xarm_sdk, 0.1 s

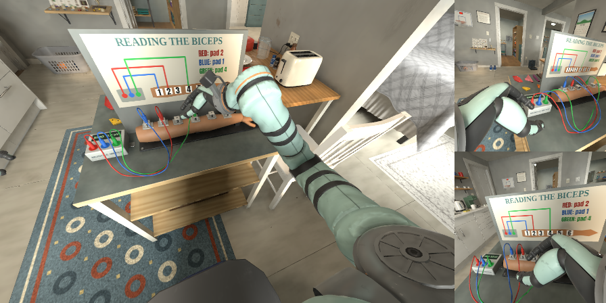R 535 -60 243, 13 76 -63, 98 -19 -2, 15, tips 13 20 105, 13 59 105, 6 37 62. L 524 332 185, 0 -78 -62, -100 1 -1, 15, tips 13 -20 104, 13 -59 106, 5 -37 62. Base. Camera 192 -30 492, 57 -28 -77, -35 -93 8
right.set_servo_cartesian([534.6, -59.9, 242.6, -178.0, -50.7, 77.8])
right.set_gripper_position(156)
right.move_thumb(13.0, 20.4, 104.6)
right.move_index(12.8, 59.0, 105.2)
right.move_middle(5.7, 36.6, 62.4)
left.set_servo_cartesian([523.8, 332.0, 184.6, -179.0, -51.5, -91.4])
left.set_gripper_position(156)
left.move_thumb(12.7, -20.3, 104.3)
left.move_index(12.6, -58.8, 105.6)
left.move_middle(5.4, -36.6, 62.2)
base.move(0.0, 0.0, 0.0)

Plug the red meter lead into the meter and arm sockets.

finish()
